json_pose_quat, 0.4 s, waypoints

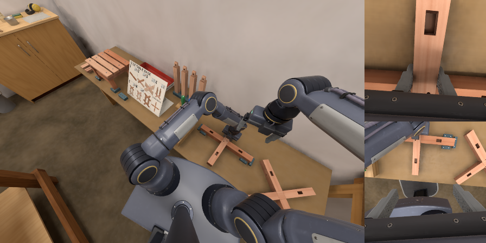R 330 -148 425, 0 0 -100, -10 -100 0, 100. L 483 -137 30, 0 0 -100, -28 -96 0, 38. Base. Camera 35 25 856, 47 20 -86, 40 -92 0
{"right": {"position": [0.330, -0.148, 0.425], "rotation": [0.001, -0.999, 0.049, 0.001], "gripper": 0.100}, "left": {"position": [0.483, -0.137, 0.030], "rotation": [0.001, 0.990, -0.141, 0.002], "gripper": 0.038}, "base": [0.000, 0.000, 0.000]}

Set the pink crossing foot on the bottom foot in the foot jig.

{"left": {"position": [0.483, -0.137, 0.024], "rotation": [0.001, 0.990, -0.141, 0.001], "gripper": 0.054}}
